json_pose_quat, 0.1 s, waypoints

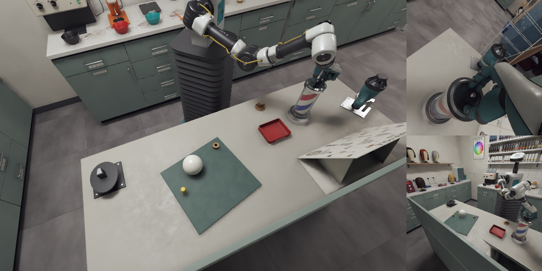R 642 -216 250, 0 0 -100, 60 80 0, 33, tips 15 23 124, 24 71 125, 6 70 125, -9 41 66, -21 39 59. Base. Camera 502 -1049 841, -28 50 -82, 90 44 -4
{"arm": {"position": [0.642, -0.216, 0.250], "rotation": [0.000, 0.319, 0.948, -0.002], "gripper": 0.033, "thumb": [0.015, 0.023, 0.124], "index": [0.024, 0.071, 0.125], "middle": [0.006, 0.070, 0.125], "ring": [-0.009, 0.041, 0.066], "little": [-0.021, 0.039, 0.059]}, "base": [0.000, 0.000, 0.000]}

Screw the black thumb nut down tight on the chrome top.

{"arm": {"rotation": [0.000, 0.163, 0.987, -0.001], "gripper": 0.026, "thumb": [0.014, 0.028, 0.124], "index": [0.024, 0.067, 0.125], "middle": [0.006, 0.066, 0.125]}}
